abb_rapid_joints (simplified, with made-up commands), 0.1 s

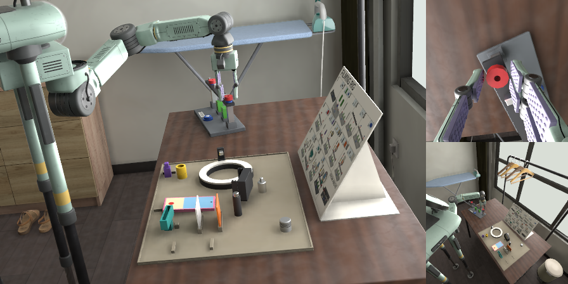R joints -43 106 83 94 74 95 76, 745 -55 920, 0 0 -100, -77 64 0, 36. Torso joints 604. Base. Camera -131 -1684 1497, 41 83 -38, 87 -48 -11
MoveAbsJ [-43.0,105.7,83.4,94.4,73.8,95.2,76.4], v10, fine, tool0;
g_MoveTo 35.9;
Set_torso [603.6];
Set_base [0.0,0.0,0.0];

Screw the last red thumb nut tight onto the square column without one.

MoveAbsJ [-43.2,107.9,85.3,94.3,71.7,93.2,50.6], v100, fine, tool0;
Set_base [0.0,-0.2,0.0];
